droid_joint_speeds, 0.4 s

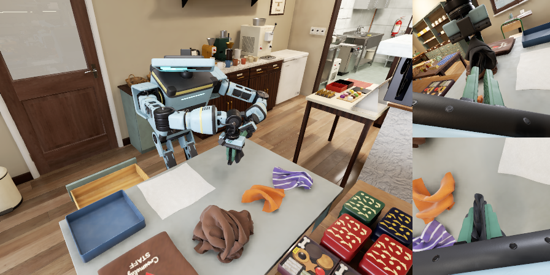R joints 120 16 -90 65 94 -94 113, 608 -98 1004, 0 1 -100, -89 -45 0, 14. L joints 91 48 -82 112 -152 0 -174, 540 32 1030, 45 -89 -5, -72 -33 -61, 11. Torso joints 425. Base. Camera 1233 -737 1649, -68 53 -51, 61 79 0

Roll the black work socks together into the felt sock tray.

[0.00, -0.01, 0.00, -0.02, 0.00, 0.00, -0.01, 0.92, 0.00, 0.00, -0.01, -0.01, 0.00, -0.01, 0.00, 0.90, 0.000, -0.018, -0.145, -0.173]
